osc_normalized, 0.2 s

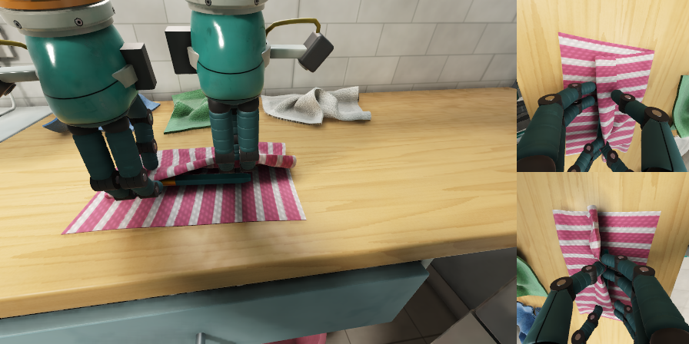R 423 -34 924, 21 -1 -98, -98 5 -21, 0, tips 0 -6 145, 12 6 147, -12 6 146. L 425 71 913, 22 -2 -97, 97 -3 22, 22, tips 0 20 146, 12 -19 147, -12 -19 146. Base. Head -11 35. Camera 195 -17 1059, 80 -16 -57, -19 -98 0

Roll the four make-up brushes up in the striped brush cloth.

[0.000, 0.000, 0.003, 0.000, 0.000, 0.000, 1.00, 0.000, 0.013, -0.006, 0.000, -0.007, -0.003, 0.000, -0.007, -0.003, 0.003, -0.002, -0.017, 0.000, 0.000, 0.000, 0.65, 0.000, 0.000, 0.000, 0.000, 0.000, 0.000, 0.000, 0.000, 0.000, 0.000, 0.000, 0.000, 0.000, 0.000]
